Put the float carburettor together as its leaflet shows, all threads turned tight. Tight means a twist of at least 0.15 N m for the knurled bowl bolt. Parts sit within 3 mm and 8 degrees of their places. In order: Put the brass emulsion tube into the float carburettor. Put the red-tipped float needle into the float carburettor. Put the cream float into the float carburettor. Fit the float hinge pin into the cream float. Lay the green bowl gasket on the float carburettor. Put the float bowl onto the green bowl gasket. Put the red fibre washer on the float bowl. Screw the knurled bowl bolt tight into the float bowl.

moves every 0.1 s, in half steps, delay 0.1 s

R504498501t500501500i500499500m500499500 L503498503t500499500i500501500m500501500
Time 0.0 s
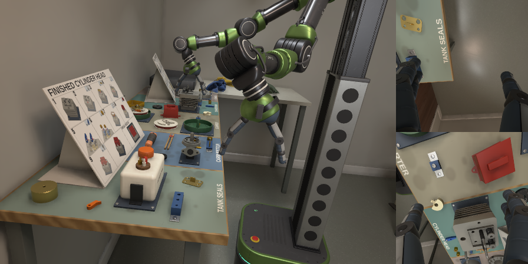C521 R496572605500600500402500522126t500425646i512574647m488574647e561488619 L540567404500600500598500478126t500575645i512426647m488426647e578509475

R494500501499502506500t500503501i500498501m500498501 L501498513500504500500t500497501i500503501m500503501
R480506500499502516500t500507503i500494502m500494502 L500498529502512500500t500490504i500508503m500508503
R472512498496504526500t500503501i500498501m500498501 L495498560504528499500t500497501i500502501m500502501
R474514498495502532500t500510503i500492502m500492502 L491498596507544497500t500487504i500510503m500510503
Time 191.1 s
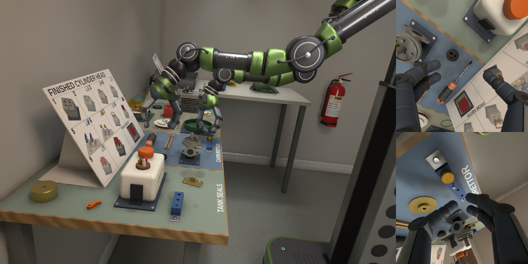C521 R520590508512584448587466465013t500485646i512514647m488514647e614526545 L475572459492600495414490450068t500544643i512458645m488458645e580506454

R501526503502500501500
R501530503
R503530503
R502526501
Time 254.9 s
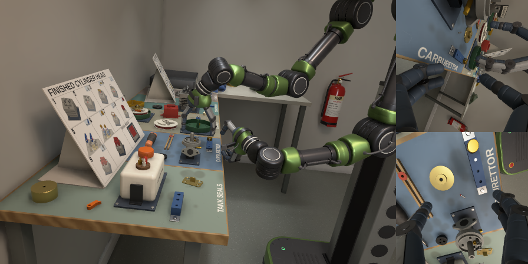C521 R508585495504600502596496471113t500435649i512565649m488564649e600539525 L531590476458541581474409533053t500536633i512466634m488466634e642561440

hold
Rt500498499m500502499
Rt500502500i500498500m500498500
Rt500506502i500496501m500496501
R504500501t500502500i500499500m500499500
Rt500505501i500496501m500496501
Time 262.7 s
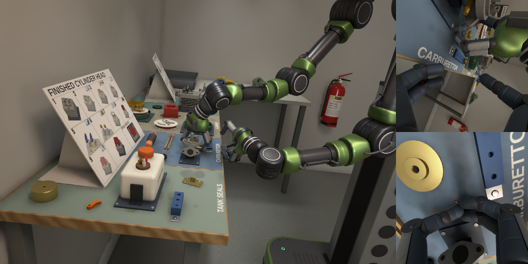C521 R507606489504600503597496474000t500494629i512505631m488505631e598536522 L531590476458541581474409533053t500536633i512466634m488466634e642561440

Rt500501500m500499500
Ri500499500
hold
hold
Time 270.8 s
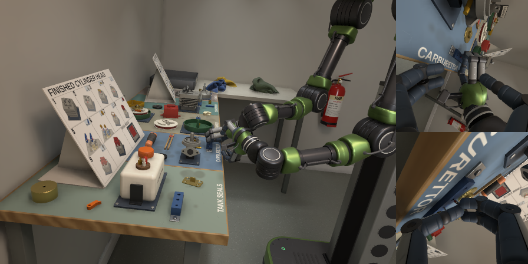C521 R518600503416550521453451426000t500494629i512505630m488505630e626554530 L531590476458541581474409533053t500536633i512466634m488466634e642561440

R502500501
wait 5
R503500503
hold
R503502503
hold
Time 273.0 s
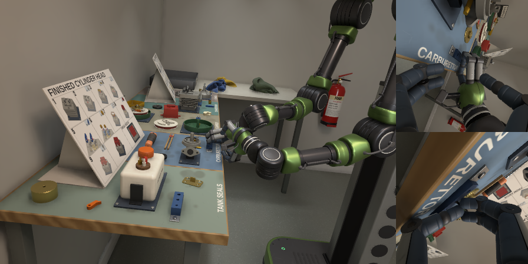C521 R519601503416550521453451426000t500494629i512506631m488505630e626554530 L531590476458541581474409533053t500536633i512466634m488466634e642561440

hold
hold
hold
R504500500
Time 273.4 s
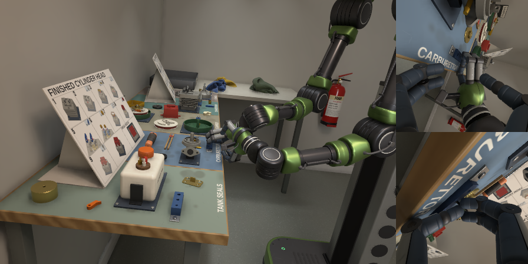C521 R519601503416550521453451426000t500494629i512506631m488505630e626554530 L531590476458541581474409533053t500536633i512466634m488466634e642561440

hold
R506500500
hold
R506502502
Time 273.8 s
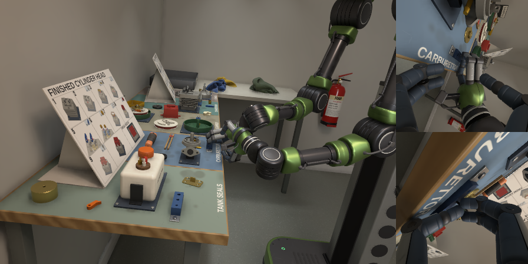C521 R519601503416550521453451426000t500494629i512506631m488505630e627554530 L531590476458541581474409533053t500536633i512466634m488466634e642561440

hold
Ri500498499
hold
hold
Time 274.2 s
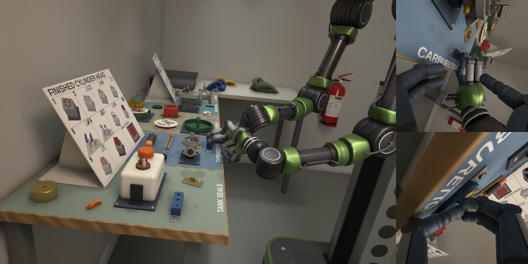C521 R520601503416550521453451427000t500494629i512506631m488505630e627554530 L531590476458541581474409533053t500536633i512466634m488466634e642561440

Ri500498499
Rt500498500i500500499m500502500
Rt500496501i500502500m500504501
R502500501t500495501i500503500
Ri500503500m500503500
hold
Rt500498500i500502500m500502500
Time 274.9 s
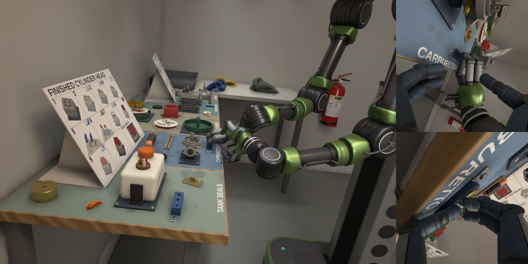C521 R520601503416550521453451426002t500490629i512509631m488508631e627554530 L531590476458541581474409533053t500536633i512466634m488466634e642561440

R502498501
Rt500498500
R502496501t500498501
hold
R502496501
R502494501
R502492501
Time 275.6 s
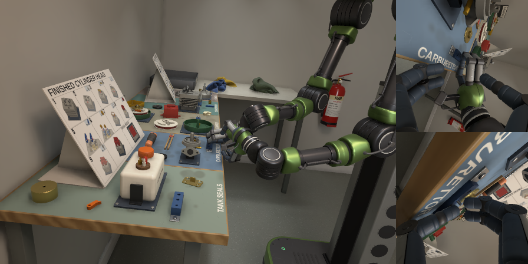C521 R520601503416550521453451426006t500488630i512511631m488510631e627554530 L531590476458541581474409533053t500536633i512466634m488466634e642561440

R502490501m500501500
R504486500
R504482500i500501500m500502500
R505478498m500501500
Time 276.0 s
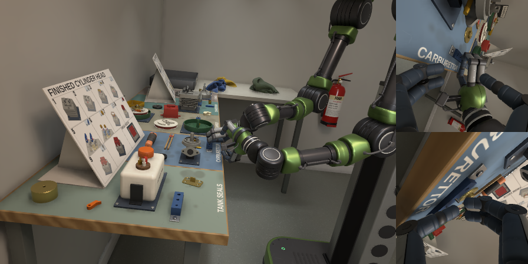C521 R520600503416550521453451426007t500487630i512511631m488511631e627554530 L531590476458541581474409533053t500536633i512466634m488466634e642561440

R505478498
R505480498
R504486500
hold
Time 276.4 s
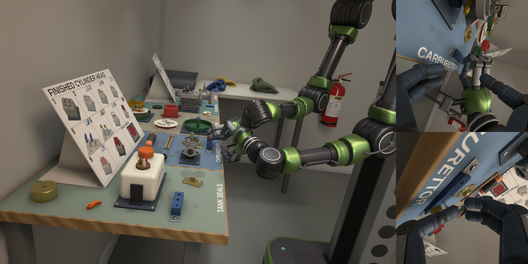C521 R520597502416550521453451426007t500487630i512512631m488512631e628554530 L531590476458541581474409533053t500536633i512466634m488466634e642561440

hold
R501496503
hold
hold
R502498501
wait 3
R502496501 L502498501
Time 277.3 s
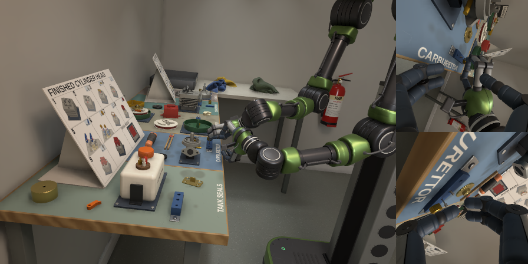C521 R520596502416550521453451426007t500487630i512512631m488512631e628554530 L531590476458541581474409533053t500536633i512466634m488466634e642561440

R502490501e498494499 L502492501e496494499
R502478501e498480499 L502480501e496482499
R502462501e498464499 L502462501e496464499
R502446501e498450499 L502446501e498450499
R502432501e500442500 L504432501e500444500
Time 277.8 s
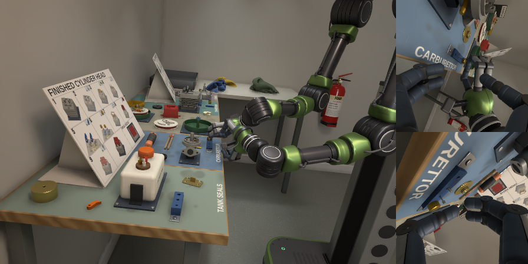C521 R520594502416550521453451426007t500487630i512512631m488512631e628552530 L531589476458541581474409533053t500536633i512466634m488466634e642559440

R502430501e500440500 L503428503e500440500
R502430501e500440500 L503428503e500440500
R502436501e500440500 L501434503e498440499
R501438503e500440500 L502438501e496440499
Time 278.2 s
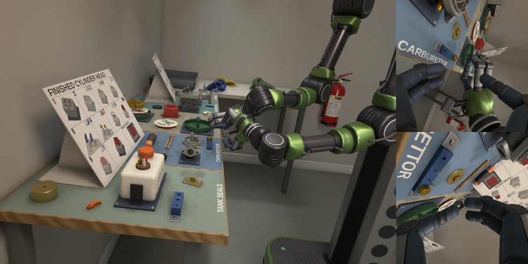C521 R520583502416550521453451426007t500487630i512512631m488512631e628543530 L531578476458541581474409533053t500536633i512466634m488466634e642550440

R501440503e500440500 L502440501e496440499
R501440503e500440500 L502442501e496440499
R502440501e500440500 L502440501e496440499
R504440501e500440500 L502440501e496440499
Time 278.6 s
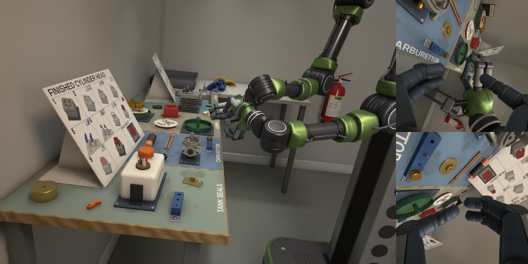C521 R520574502416550521453451426007t500487630i512512631m488512631e628534530 L531568476458541581474409533053t500536633i512466634m488466634e642541440

R502440501e500440500 L502440501e496440499
R502440501e500440500 L502440501e496440499
R502446501e498440499 L503446503e496440499
R502456501e498444499 L503456503e494444500
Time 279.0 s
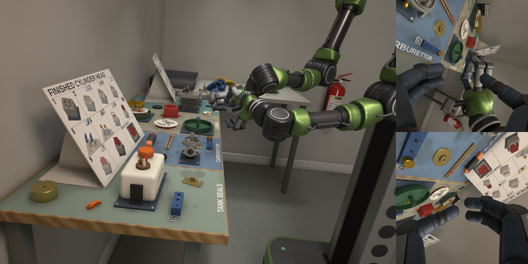C521 R520565502416550521453451426007t500487630i512512631m488512631e628525530 L531559476458541581474409533053t500536633i512466634m488466634e642531440

L503472503
hold
L502494501
hold
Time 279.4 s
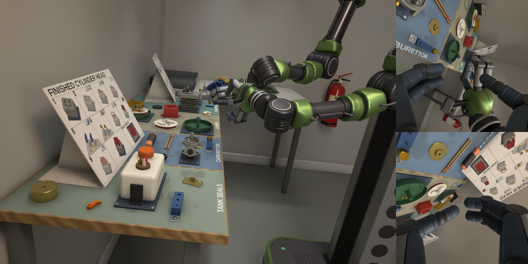C521 R520560502416550521453451426007t500487630i512512631m488512631e628518530 L531554476458541581474409533053t500536633i512466634m488466634e642525440

hold
R508498507492506499500
R514498514484512496500
R527502525471524491500
R537504533460534487500
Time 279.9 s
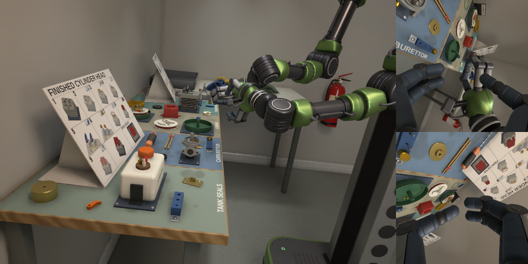C521 R521560503417551521451449429007t500487630i512512631m488512631e628518531 L531554476458541581474409533053t500536633i512466634m488466634e642525440

R545506540450544485500
R550506544446550484500 L503498503497502501500
R551506545444556485500 L504500501491502501500
R553506548445560486500 L508502501481502499500
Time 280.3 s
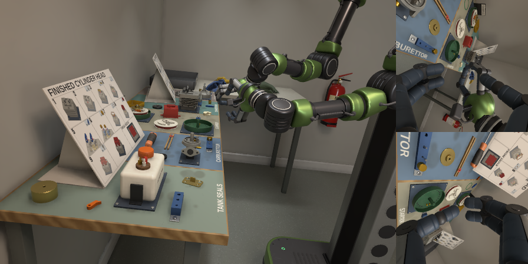C521 R527561508425561524435440453007t500487630i512512631m488512631e629520534 L531554476458542581474409533053t500536633i512466634m488466634e642524440

R553508548447562487500 L513508499463504497500
R553508548449564489500 L518512498448506495500
R553508548452566491500 L520514497434508494500
R553508548456570492500 L523516496426510491500
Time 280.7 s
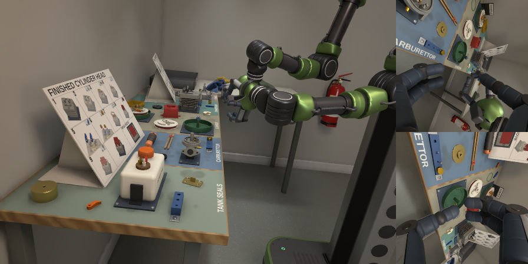C521 R535563515438574527423437495007t500487630i512512631m488512631e632521539 L532556476460554574474416547053t500536633i512466634m488466634e643525440

R553508548459572489500 L523518496423512490500
R553510548464574488500 L523518496423512488500
R551510547469574486500 L523520496423514488500
R551510547474576484500 L523520496422516486500
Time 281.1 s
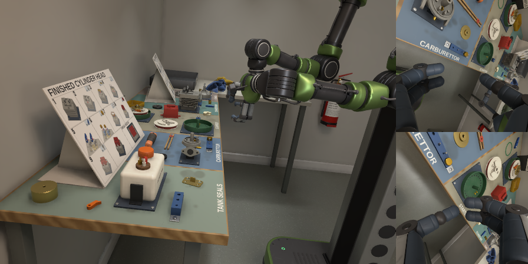C521 R542564522451582529425443533007t500487630i512512631m488512631e636522544 L536559475466577554474437574053t500536633i512466634m488466634e645525441

R551508547477578483500 L523522496423518484500
R551510547480578484500 L521522495423518482500
R551510547484580485500 L521522495425518478500
R551510547490580488500 L523522496426518476500
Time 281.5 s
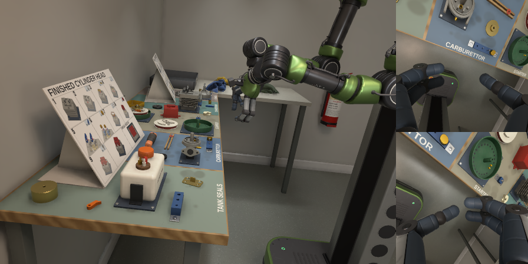C521 R551566530473590533444457571007t500487630i512512631m488512631e638523547 L539563474477596516479479595053t500536633i512466634m488466634e641524441

R551510545493580489500 L522522498428518475500
R548510542497576490500 L520522497433518475500
R540508534500562494500 L518516498444514479500
R531506526500546496500 L513512499460510483500
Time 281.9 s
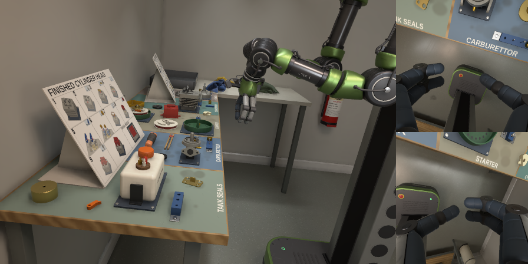C521 R559568537494593536476464590007t500487630i512512631m488512631e642524549 L543567473489597480489519598053t500536633i512466634m488466634e633524445

R520502516501528498500 L509506499474506488500
hold
hold
hold
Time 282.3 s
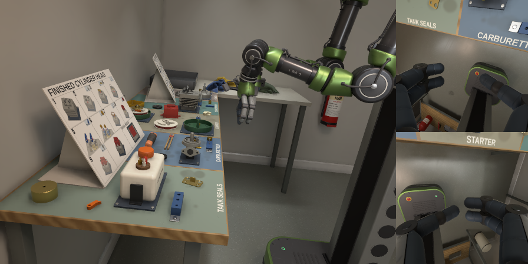C521 R563569540503593536494464593007t500487630i512512631m488512631e644524549 L544569472495593464495536593053t500536633i512466634m488466634e628523447

hold
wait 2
Lt500503502i500497502m500497502
Lt500520507i500481507m500481507
Lt500544505i500456505m500456505
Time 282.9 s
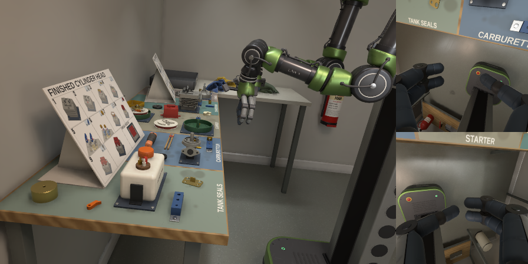C521 R563569540503593537495464593007t500487630i512512631m488512631e644524550 L544569472496593462495537593056t500538634i512464635m488464635e628523448

Lt500557495i500446497m500446497
Lt500546488i500455490m500455490
Lt500526488i500475490m500475490
Lt500511493i500486492m500487492
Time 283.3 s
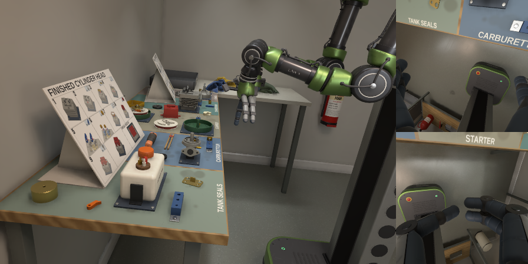C521 R563569540503593537495464593007t500487630i512512631m488512631e644524550 L544569472496593462495537593126t500596632i512407635m488407635e628523448

hold
Lm500496497
Rt500496503i500504503m500504503
Rt500475512i500524512m500524512
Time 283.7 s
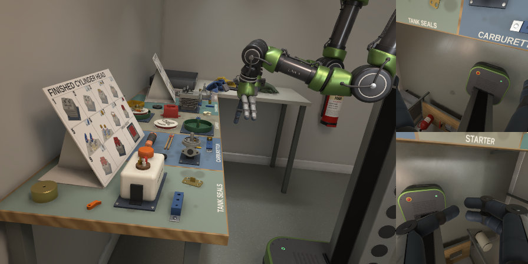C521 R563569540503593537495464593008t500487630i512512631m488512631e644524550 L544569472496593462495537593126t500603627i512397629m488398629e628523448

Rt500443513i500558513m500558513
Rt500424498i500574501m500574501
Rt500437487i500567485m500567485
Rt500464484
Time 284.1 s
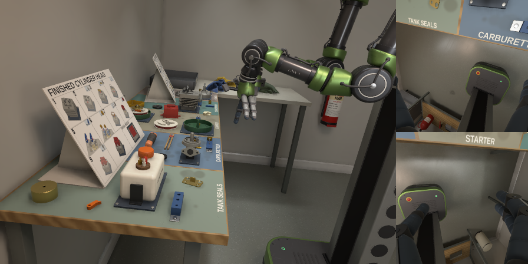C521 R563569540503593537495464593126t500423642i512575644m488575644e644524550 L544569472496593462495537593126t500603627i512397629m488397628e628523448

Rt500483489
hold
Rt500497497
B503500500
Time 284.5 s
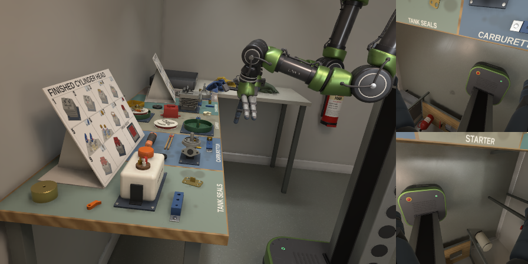C521 R563569540503593537495464593126t500397627i512602629m488602629e644524550 L544569472496593462495537593126t500603627i512397629m488397628e628523448

B513502500
B525504500
B537506500
B545508501
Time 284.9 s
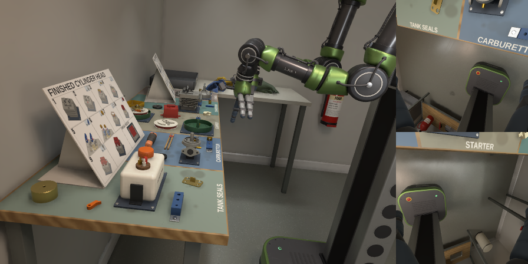C521 R559568540503593536495464593126t500400629i512602629m488602629e639524549 L541568472495593462495537593126t500603627i512397629m488397628e623523447

L492504499500500500500 B549509501
L496502499 B547509501
B541507500
B530505500
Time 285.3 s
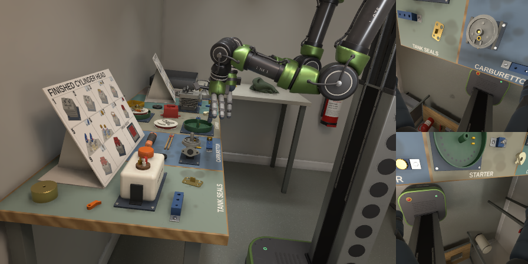C521 R535569537504593537495464593126t500400629i512602629m488602629e620524547 L517570469496593462495537593126t500603627i512397629m488397628e604523445

B517503500
hold
hold
hold
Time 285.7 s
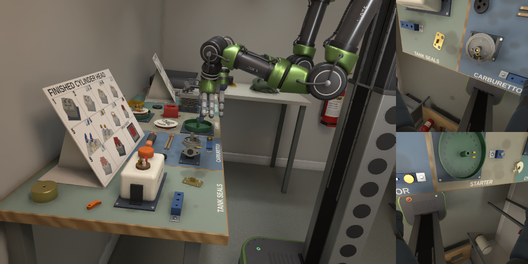C521 R530569537503593537495464593126t500400629i512602629m488602629e612524546 L511569468496593462495537593126t500603627i512397629m488397628e596523444

hold
hold
hold
hold
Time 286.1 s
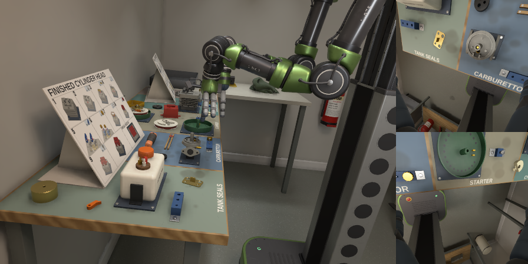C521 R530569537503593537495464593126t500400629i512602629m488602629e612524546 L512569468496593462495537593126t500603627i512397629m488397628e596523444

R504498500
hold
hold
hold
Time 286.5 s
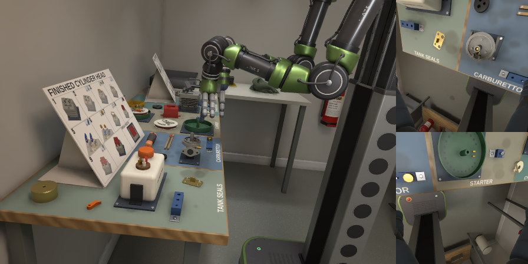C521 R530569537503593537495464593126t500400629i512602629m488602629e612524546 L512569468496593462495537593126t500603627i512397629m488397628e596523444

hold
hold
R498506495501500498500 L506506502499500502500
R493516491504500495500 L511512506497500503500
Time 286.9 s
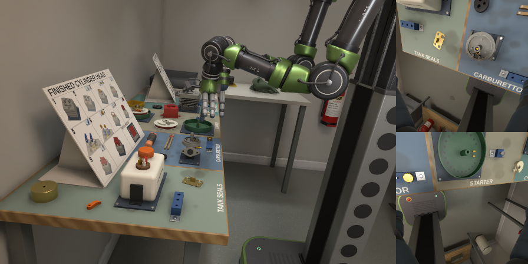C521 R530569537503593537495464593126t500400629i512602629m488602629e611524546 L512569468496593462495537593126t500603627i512397629m488397628e596523444

R484532481507500492500 L520524514495500507500
R476546474511500489500 L525536520493500508500
R471558470514500486500 L529546524492500510500
R470562467514500486500 L531552527491500512500
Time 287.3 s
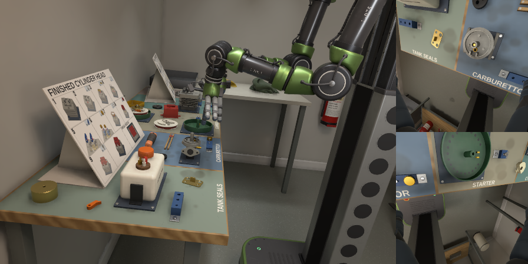C521 R527574534507591540493460592126t500400629i512602629m488602629e607524545 L514573470493591460494540592126t500603627i512397629m488397628e598523444

R472560472511500487500 L531552527491500512500
R477552476509500488500 L528550523491500512500
R485540484507500492500 L525544520492500510500
R492530488 L520540516495500509500
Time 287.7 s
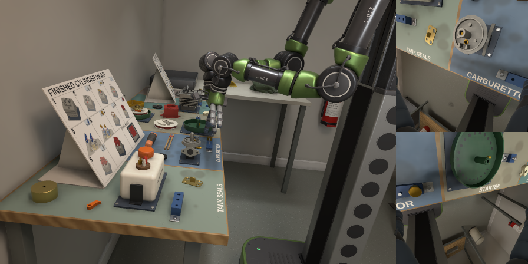C521 R523583530514588546490455589126t500400629i512602629m488602629e598521542 L518581474488589455491544589126t500603627i512397629m488397628e603524443

L515532512495500507500
L512522509
R499502497500500500500
R500500500 L506506502
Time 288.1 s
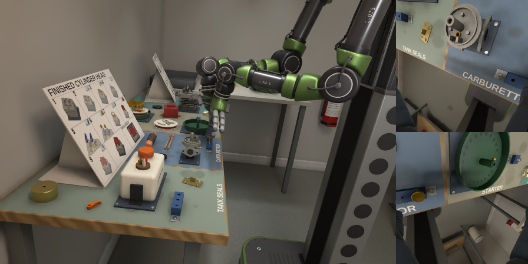C521 R522586529515587547489454588126t500400629i512602629m488602629e595520540 L520585476485587453490546588126t500603627i512397629m488397628e605524443

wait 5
R503500499 L503498499
hold
L503498497
hold
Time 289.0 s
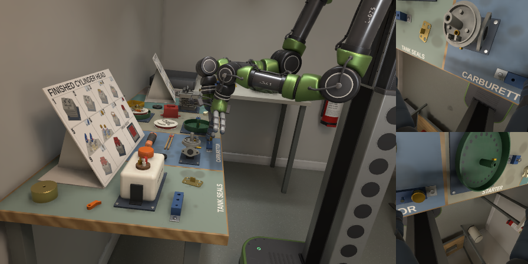C521 R522586529516587547489454588126t500400629i512602629m488602629e594520540 L520586476485587453490546588126t500603627i512397629m488397628e605524443

R503498499
hold
hold
R501502496 L501504498499498502500
R498506493 L501508498
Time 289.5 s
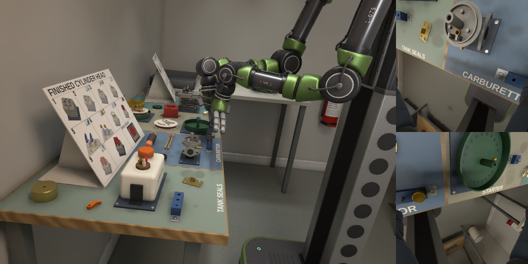C521 R522586529516587547489454588126t500400629i512602629m488602629e594520540 L520586476485587453490546588126t500603627i512397629m488397628e605524443

R498512493 L501516498
R500518494 L503520499
R501522496 L502522501
R501522498 L504522501
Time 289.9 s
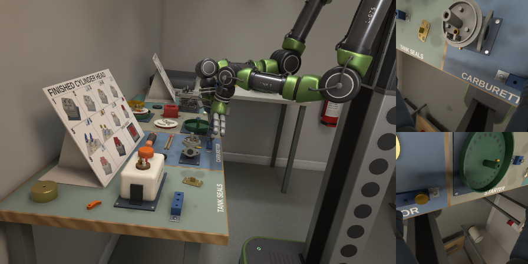C521 R521588528516587547489454588126t500400629i512602629m488602629e593520540 L520589475485587453489546588126t500603627i512397629m488397628e605524443

R500520500 L504520501
R502516501 L504516501
R502512501 L502512501
hold
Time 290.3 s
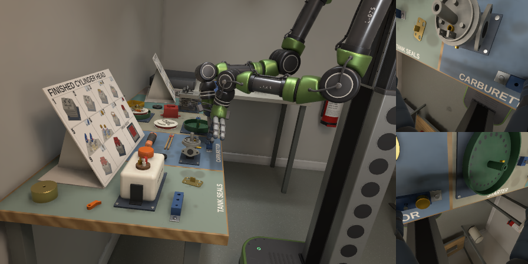C521 R521592528516587548489454588126t500400629i512602629m488602629e593520540 L521592476485587452489546588126t500603627i512397629m488397628e605524443

hold
hold
R503498499
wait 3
Lt500500499
R501498498 L504498501
